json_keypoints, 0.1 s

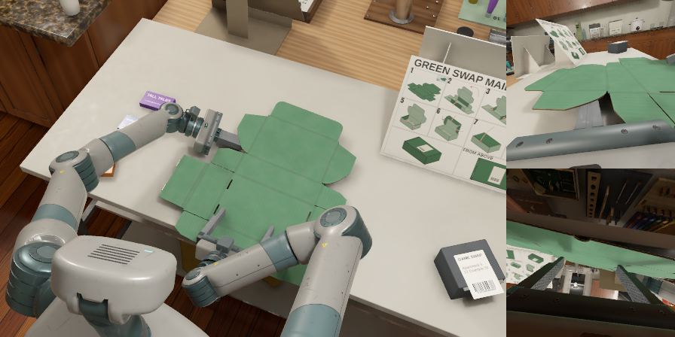R 522 95 49, 92 13 -37, -14 99 0, 128. L 756 216 24, 29 -92 -28, -95 -30 0, 0. Base. Camera -70 -307 1299, 49 31 -82, 52 -85 -1
{"right": {"points": [411.3, 80.1, 94.1, 531.6, 22.1, 49.5, 511.6, 168.3, 49.4]}, "left": {"points": [721.6, 325.7, 57.7, 746.5, 212.7, 24.4, 765.6, 218.7, 24.4]}, "base": [0.0, 0.0, 0.000]}

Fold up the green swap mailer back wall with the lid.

{"right": {"points": [437.6, 89.7, 51.9, 562.7, 33.4, 20.0, 541.4, 179.5, 20.2]}, "left": {"points": [721.6, 326.2, 58.0, 746.5, 213.2, 24.7, 765.6, 219.2, 24.7]}}
